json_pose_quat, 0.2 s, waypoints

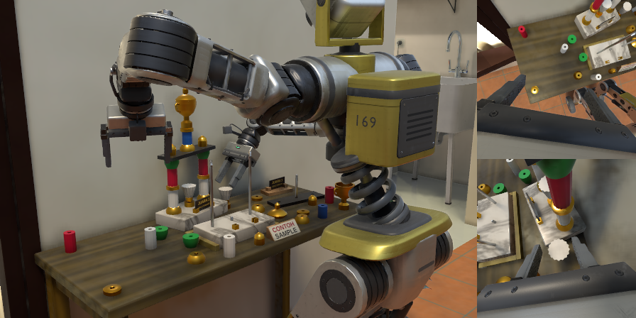R 557 -103 87, 1 65 -76, 100 -2 0, 56. L 317 341 276, 37 -20 -91, -48 -88 0, 110. Base. Camera -617 893 532, 72 -65 -24, -67 -74 -1
{"right": {"position": [0.557, -0.103, 0.087], "rotation": [0.241, -0.671, -0.657, -0.245], "gripper": 0.056}, "left": {"position": [0.317, 0.341, 0.276], "rotation": [0.054, 0.945, -0.243, 0.210], "gripper": 0.110}, "base": [0.000, 0.000, 0.000]}

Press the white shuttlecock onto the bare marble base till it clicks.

{"right": {"position": [0.557, -0.103, 0.080], "rotation": [0.240, -0.675, -0.653, -0.246]}, "left": {"position": [0.318, 0.342, 0.275], "rotation": [0.052, 0.944, -0.245, 0.216]}}
